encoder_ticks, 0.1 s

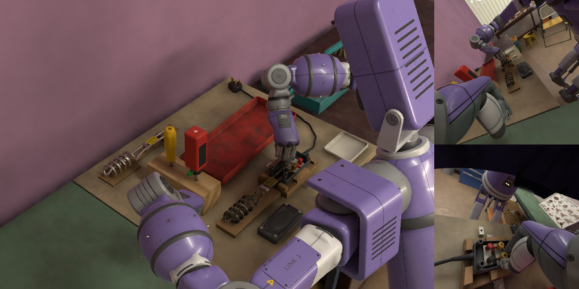R joints 111 28 -83 88 120 -93 -92, 433 -46 905, -1 1 -100, -89 46 2, 2, tips 14 35 124, 16 59 126, 6 44 66, -10 42 58. L joints 109 106 -73 119 126 -73 -59, 329 360 982, 0 0 -100, -36 93 0, 0, tips 21 -44 80, 17 -46 124, 6 -44 75, -10 -40 66. Torso joints 374. Base. Camera -335 856 1926, 58 -50 -64, -64 -77 2
3313,2371,1099,3048,3409,986,1000,2,14,35,124,16,59,126,6,44,66,-10,42,58,3290,3255,1214,3402,3486,1217,1378,0,21,-44,80,17,-46,124,6,-44,75,-10,-40,66,374,0,0,2048

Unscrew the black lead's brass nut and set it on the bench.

3322,2355,1084,3033,3411,962,962,0,17,48,119,18,41,119,6,44,64,-10,42,57,3289,3254,1212,3402,3486,1219,1377,0,21,-44,80,17,-47,125,6,-44,75,-10,-40,67,376,0,0,2048
